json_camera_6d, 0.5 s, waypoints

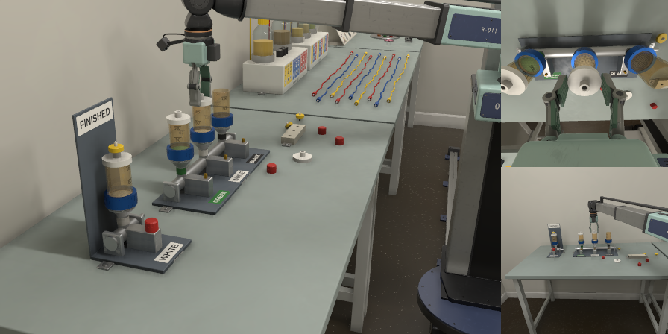R -118 -166 1352, 0 92 38, 32 -36 88, 52. Base. Camera 560, 0 -93 -38
{"arm": {"position": [-0.118, -0.166, 1.352], "rotation": [-0.948, -0.122, 0.295, 0.319, -0.362, 0.876], "gripper": 0.052}, "base": [0.000, 0.000, 0.000]}

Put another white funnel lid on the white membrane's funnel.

{"arm": {"position": [-0.118, -0.159, 1.355], "rotation": [-0.948, -0.122, 0.295, 0.320, -0.361, 0.876], "gripper": 0.065}, "base": [0.000, 0.000, 0.000]}
